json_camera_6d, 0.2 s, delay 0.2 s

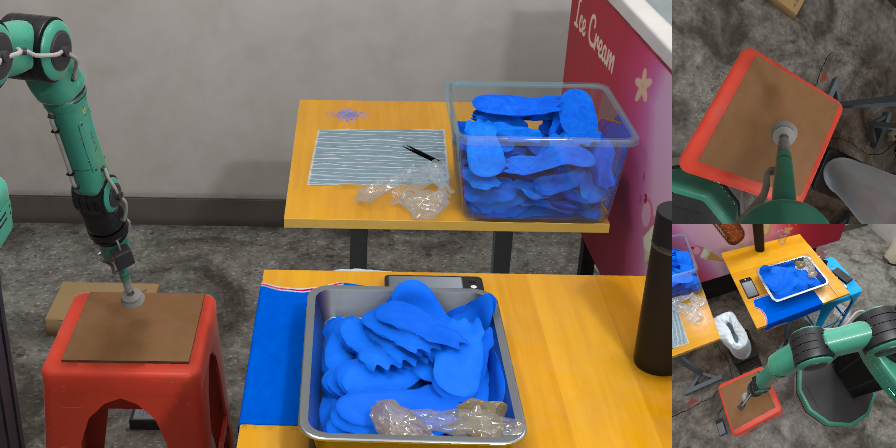R -372 138 1970, 9 69 71, 84 -44 33, 40. Camera 1509, 1 -89 -45
{"arm": {"position": [-0.372, 0.138, 1.970], "rotation": [-0.543, -0.569, 0.618, 0.836, -0.441, 0.328], "gripper": 0.040}}

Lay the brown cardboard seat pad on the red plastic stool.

{"arm": {"position": [-0.376, 0.100, 1.938], "rotation": [-0.559, -0.660, 0.501, 0.817, -0.542, 0.197], "gripper": 0.040}}
